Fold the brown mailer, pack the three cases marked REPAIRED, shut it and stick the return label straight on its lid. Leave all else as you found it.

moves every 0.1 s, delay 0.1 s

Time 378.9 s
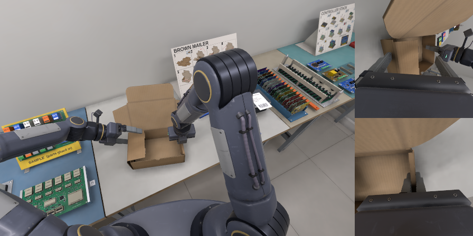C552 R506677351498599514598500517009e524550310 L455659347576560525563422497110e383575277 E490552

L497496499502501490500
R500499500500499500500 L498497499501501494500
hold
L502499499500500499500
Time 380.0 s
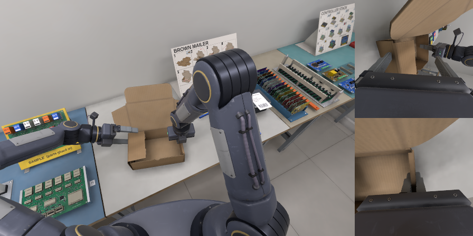C552 R505677352498599513598500519009e524550311 L454657346583550525553415495110e377584273 E490552

hold
hold
L499510498499500507460
L496519496497499514460
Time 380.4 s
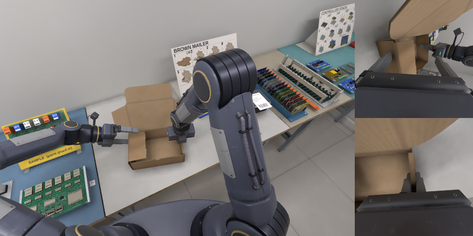C552 R505677352498599513598500519009e524550311 L454657346583550525553415495110e377584273 E490552

L497519496496498520460
L499515496496497523500
L503511497496496526460
L504509498496495527467
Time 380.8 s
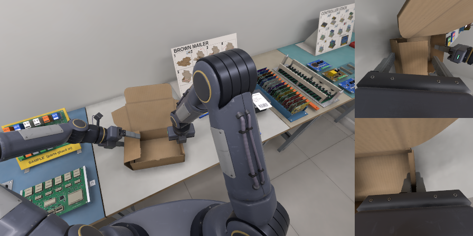C552 R505677352498599513598500519009e524550311 L453666345565572524574433501086e387571279 E490552

L504508499496495525500
L503508498496496523492
L502510498496496522500
L501511498496496521492
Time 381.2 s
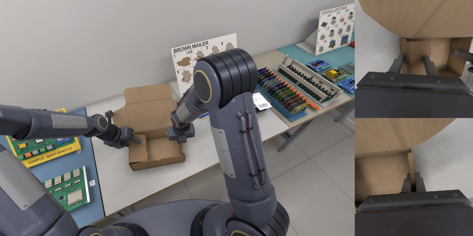C552 R505677352498599513598500519009e524550311 L454670345533592522593464510050e413553289 E490552

L499513498497496519500
L498513498497497517490
L495512498498498513490
L494510498498499508493
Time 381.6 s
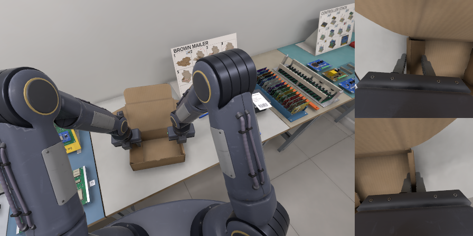C552 R505677352498599514598499519009e523550310 L453675344504598519598493516033e442549296 E490552

L495507497
L497502498500500501500
hold
hold
